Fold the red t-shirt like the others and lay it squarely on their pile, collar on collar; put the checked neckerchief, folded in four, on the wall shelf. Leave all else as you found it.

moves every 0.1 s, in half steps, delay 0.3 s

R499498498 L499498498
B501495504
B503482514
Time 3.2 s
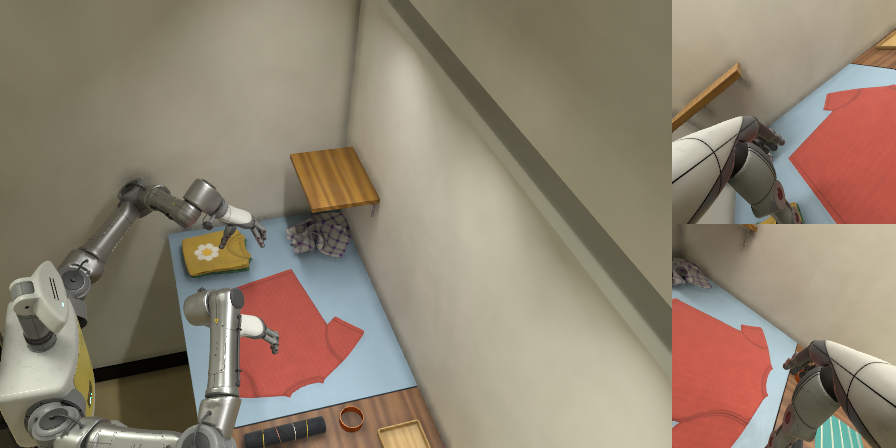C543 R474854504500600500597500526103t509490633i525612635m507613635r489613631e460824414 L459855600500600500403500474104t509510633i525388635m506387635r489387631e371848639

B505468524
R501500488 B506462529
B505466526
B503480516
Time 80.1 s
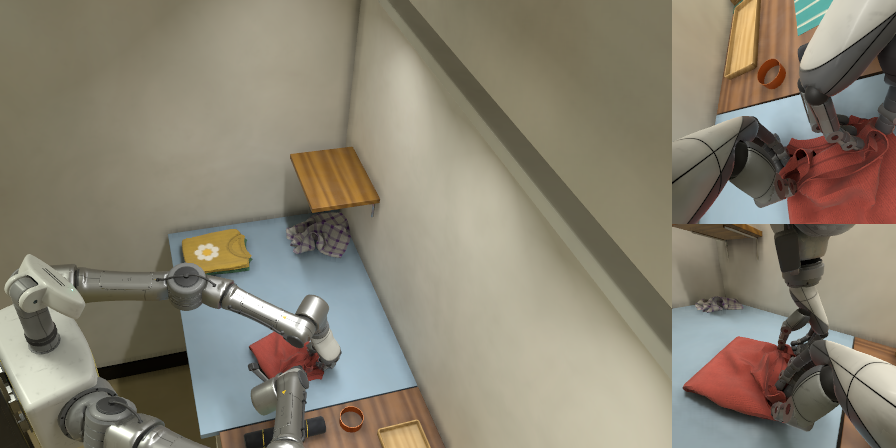C543 R498898508475587543584498554017t516534634i525567635m507567635r488568631e493821393 L520898529477588541427456552017t516466635i525433635m506433636r489432632e428833535

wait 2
Rt500499500i500501500m500501500r500501500 Lt500501500i500499500m500499500r500499500
R497498499499500498500t500498500i500502500m500502500r500502500 L494496501497500499500t500502500i500498500m500498500r500498500
R497496499i500501500m500501500r500501500 L493494499495500498500t500501500i500499500m500499500r500499500
R500494496497500497500i500501500m500501500r500501500 L496494495491500495500t500501500i500499500m500499500r500499500
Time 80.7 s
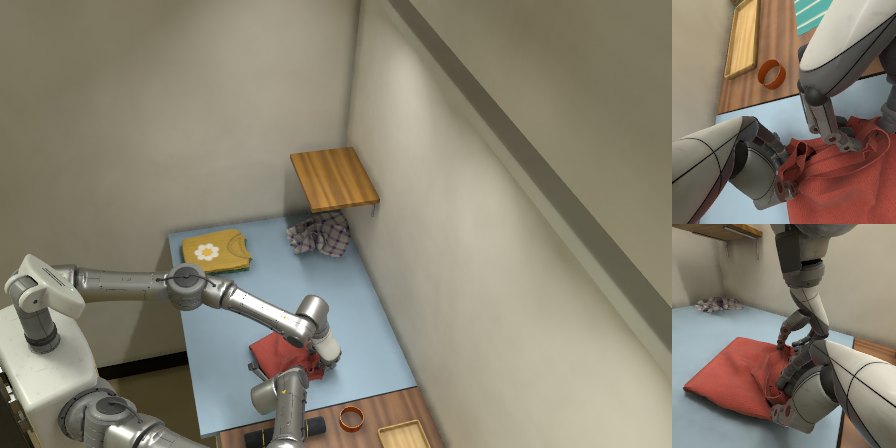C543 R497898509475587543584498554022t515531635i525570635m507570635r488571631e493821394 L520898529477588541427456552023t515469634i525430635m506430636r489430632e428832535

R501494493494500496500 L499494492488500492500i500499500e499494518
R502494490492500497500 L500492489488500492500e497494517
R503492488494500496500t500499500m500501500r500501500 L501490487488500492500t500501500m500499500r500499500e497492512
R505492487494500496500 L501492488486500493500
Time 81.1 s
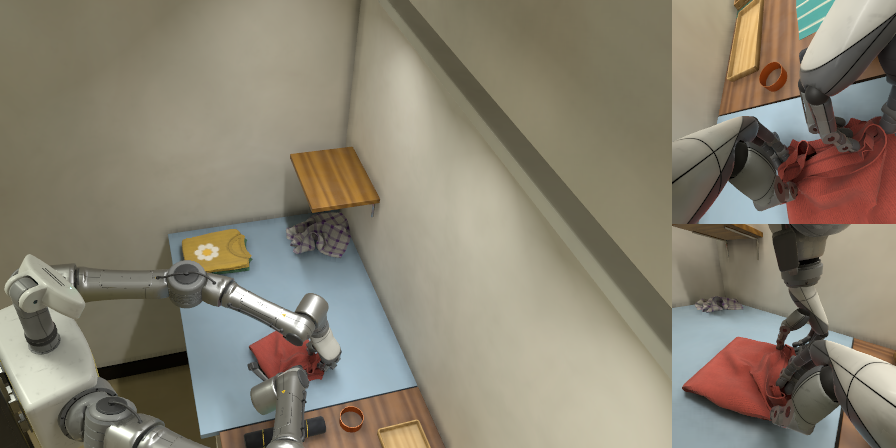C543 R498898508476587542584497554025t515530634i525572635m507572635r488572631e493820393 L520898529478590538426459553025t515470634i525429635m506429636r489428632e428832538

R505490487494500496500t500499500i500501500m500501500r500501500 L502490490486500493500t500501500i500499500
R502490490494500496500t500499500 L498492495485498491500t500501500m500499500
R501486493494500496500t500498500i500502500m500501500r500501500 L494488501485498491500t500501500r500499500
R500482496494500496500m500501500 L493484503485500491500t500501500i500499500m500499500
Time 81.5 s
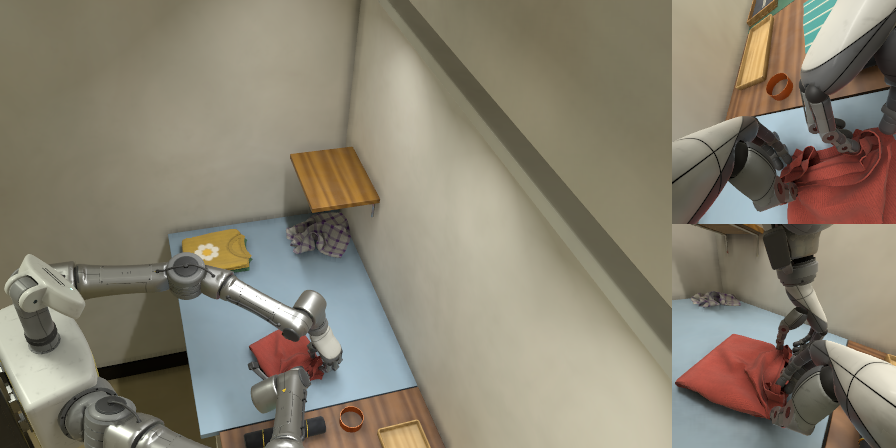C543 R499896505478590538584498554026t515529634i525572635m507572635r488573631e492818393 L522897526483594530424468557027t515471634i525428635m506428636r489427632e427830543

R499478494494500496500m500501500r500501500 L493478503485500491500t500501500
R499474494494500496500t500499500i500501500m500502500r500502500 L493472503485500491500t500502500i500498500m500498500r500498499
R500470496494500496500t500499500i500501500 L494466505485500491500t500501500i500499500m500499500r500499499
R501464497495500498500t500498500i500502500 L493462508485500491500t500502500i500498500m500498500r500498500
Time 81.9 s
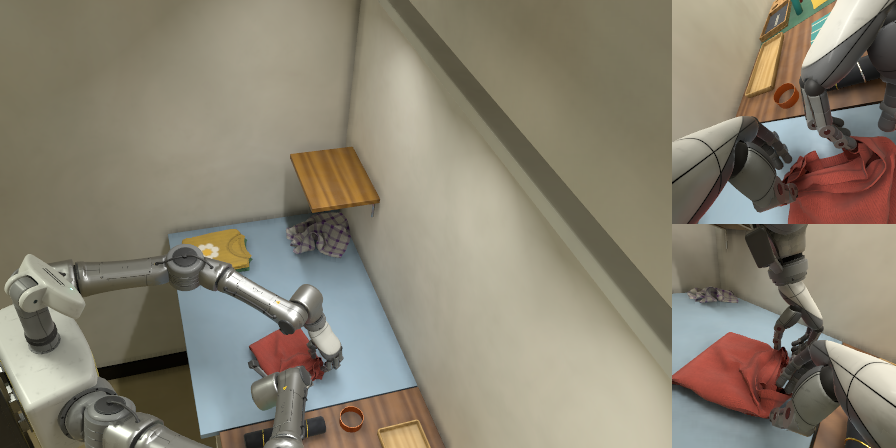C543 R501894503481592534584498554030t515528634i525574635m507573635r488574631e492815392 L522895525489597520422479559029t515472634i525427635m506427636r489426632e424830551

R501460497495500498500m500501500r500501500 L491460509486500493500i500499500m500499500
R498460496494500496500t500498500m500501500r500502500 L489458509486500493500t500502500i500498500m500498500r500498500
R497462497494498496500m500501500e496478502 L490460511486500493500
R497474499 L491474509489500496500
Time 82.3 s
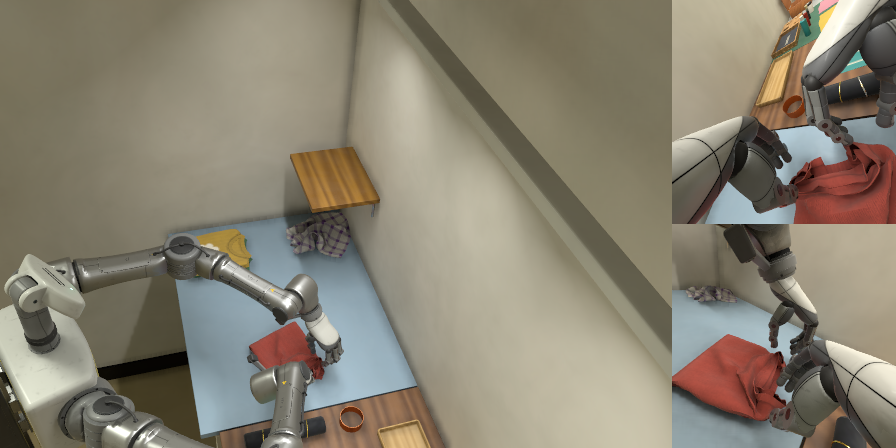C543 R501888502483594530584498554032t515526634i525575635m507575635r488576631e491812391 L522888525495599509421490561032t515473634i525425635m506425636r489425631e421829561

hold
L497498499
hold
B500500502
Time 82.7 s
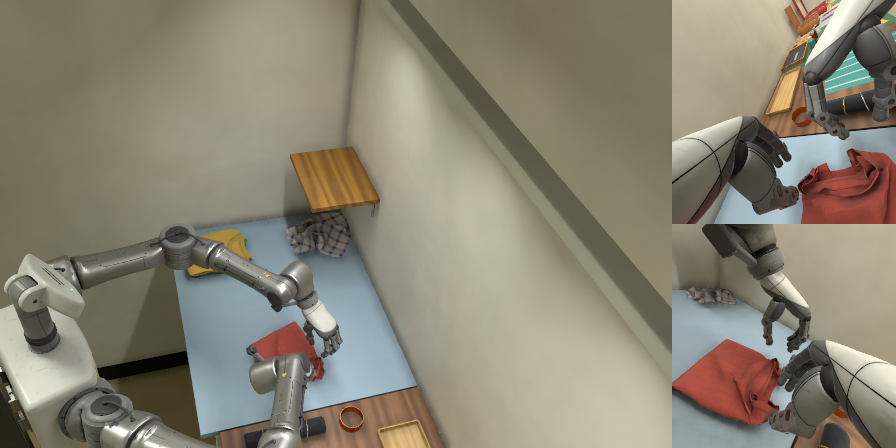C543 R501881501485595527584498555035t514525634i525576635m507576635r488578631e490807391 L521881527500600500421500561035t514475634i525423636m506423636r489423631e417827568

B500497511
B500493527
B500488544
B500485555
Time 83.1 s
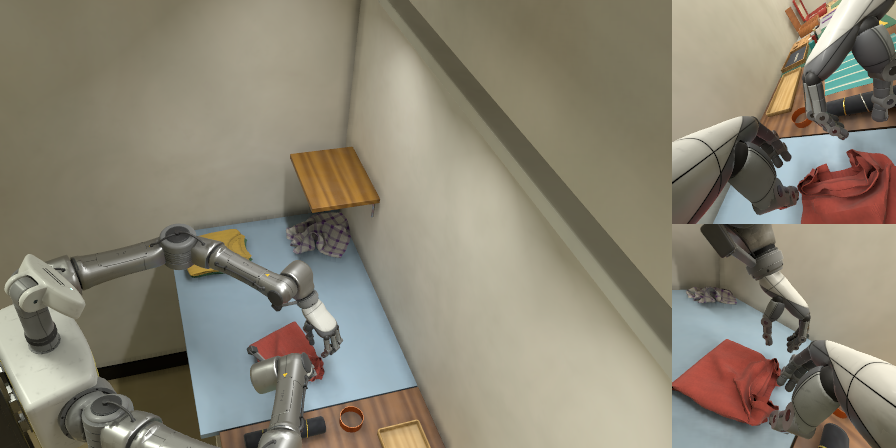C543 R502881501484595527583498555035t514525634i525576635m507576635r488578631e490807391 L521881527499600500421500561035t514475634i525423636m506423636r489423631e417827568

B500484560
B500486556
B500489544
B500493527
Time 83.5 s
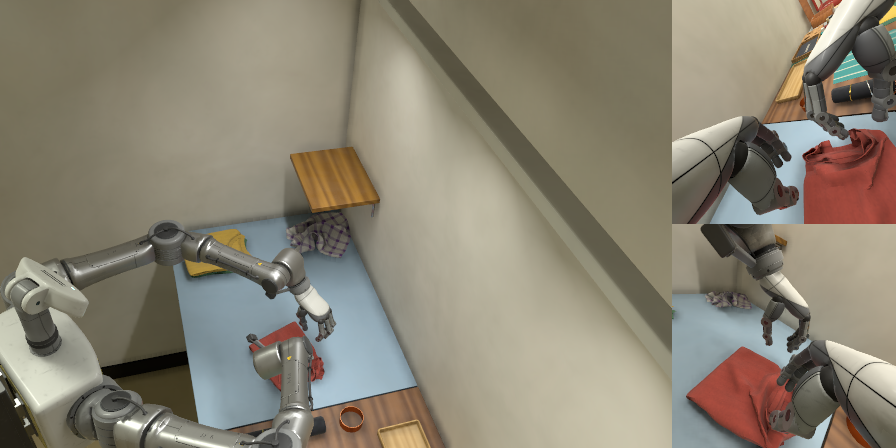C543 R499881515481595525576498564035t514525634i525576635m507576635r488578631e500807404 L515881543499600500414500551035t514475634i525423636m506423636r489423631e407827571

hold
hold
hold
hold
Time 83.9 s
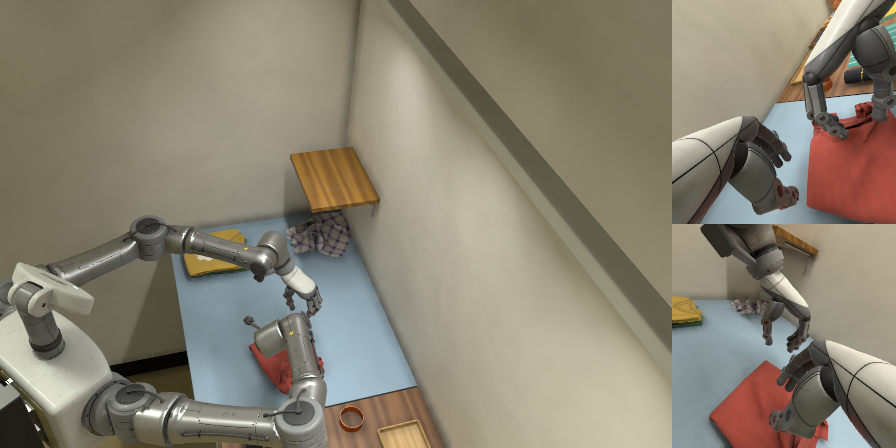C543 R493881531478595522567498574035t514525634i525576635m507576635r488578631e509807421 L506881561500600500408500539036t514475634i525423636m506423636r489423631e395828574

hold
hold
hold
R497490499e502494504 L496490500e506496493
R497476499e502480504 L496476500e506482493
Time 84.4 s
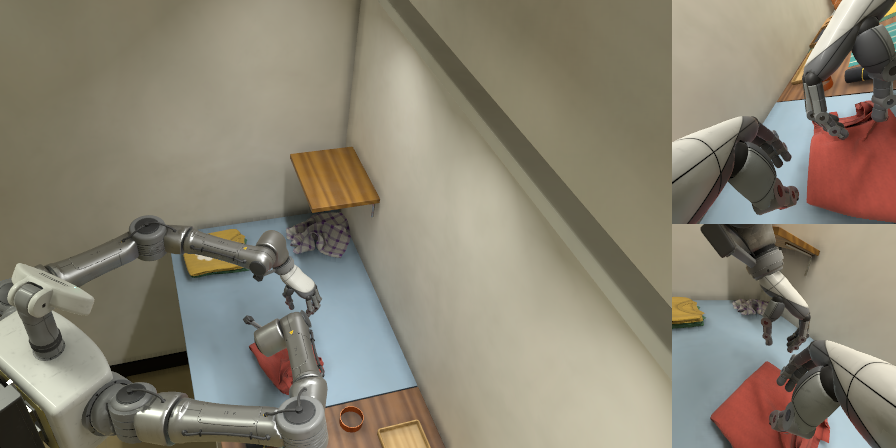C543 R493881531478595522567498574035t514525634i525576635m507576635r488578631e509807421 L506881560499600500408500540036t514475634i525423636m506423636r489423631e395827574

R496460500e502466504 L496460500e506466493
R496450500e502458504 L495450498e506458493
R497440499e499452503 L497440497e506452493
R497444499e501454502 L497444499e506454493
